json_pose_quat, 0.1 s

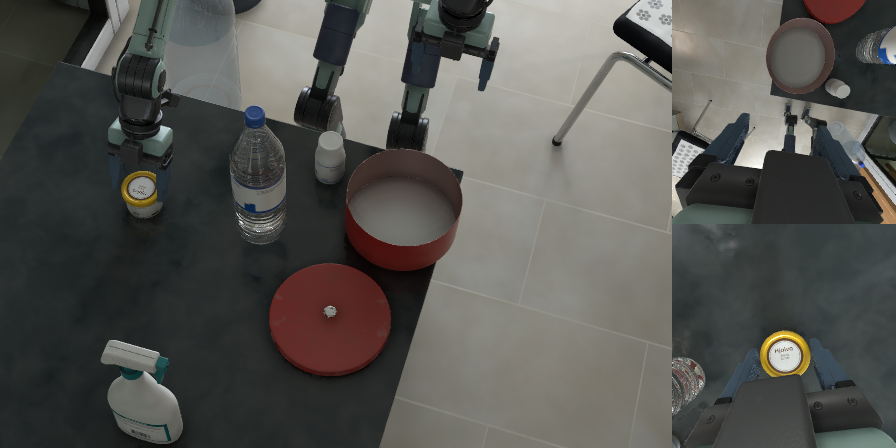R 577 -266 60, 31 0 -95, 0 -100 0, 71. L 379 200 318, 0 0 -100, 0 -100 0, 94. Camera 1468 323 1602, -51 -14 -85, -30 95 3
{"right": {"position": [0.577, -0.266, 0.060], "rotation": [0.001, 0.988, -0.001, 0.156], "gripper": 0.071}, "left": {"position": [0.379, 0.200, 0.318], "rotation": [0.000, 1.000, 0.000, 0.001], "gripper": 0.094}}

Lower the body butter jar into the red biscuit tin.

{"right": {"position": [0.576, -0.265, 0.062], "rotation": [0.001, 0.989, 0.000, 0.150], "gripper": 0.061}, "left": {"position": [0.379, 0.230, 0.318], "rotation": [0.000, 1.000, 0.000, 0.000]}}
